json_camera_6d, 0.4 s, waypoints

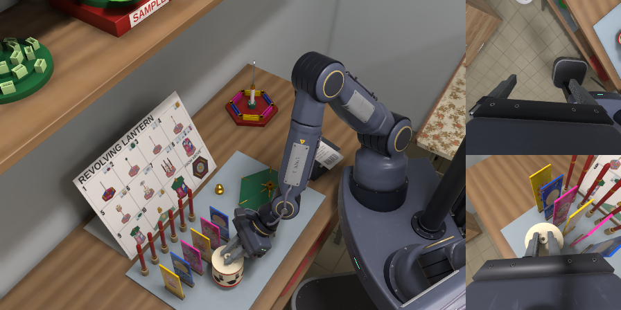R -13 261 1263, -63 67 39, -37 -71 60, 17. L 188 412 815, -1 65 76, -15 -75 64, 110. Base. Camera 1257, 1 -65 -76
{"right": {"position": [-0.013, 0.261, 1.263], "rotation": [-0.681, -0.237, -0.692, -0.367, -0.707, 0.604], "gripper": 0.017}, "left": {"position": [0.188, 0.412, 0.815], "rotation": [-0.988, 0.109, -0.107, -0.152, -0.750, 0.643], "gripper": 0.110}, "base": [0.000, 0.000, 0.000]}

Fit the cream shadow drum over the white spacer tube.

{"right": {"position": [0.020, 0.203, 1.240], "rotation": [-0.716, -0.319, -0.621, -0.220, -0.741, 0.635], "gripper": 0.000}, "left": {"position": [0.188, 0.412, 0.815], "rotation": [-0.988, 0.108, -0.107, -0.152, -0.750, 0.644], "gripper": 0.110}, "base": [0.000, 0.000, 0.000]}
